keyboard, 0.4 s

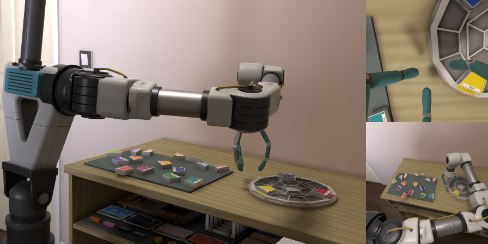R 216 423 1456, 1 100 0, 35 0 -94, 48, tips 0 -22 199, 41 23 200, -19 11 200. Base. Camera 494, 1 19 98, 100 -4 0

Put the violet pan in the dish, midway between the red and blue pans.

> a107 w41 q12
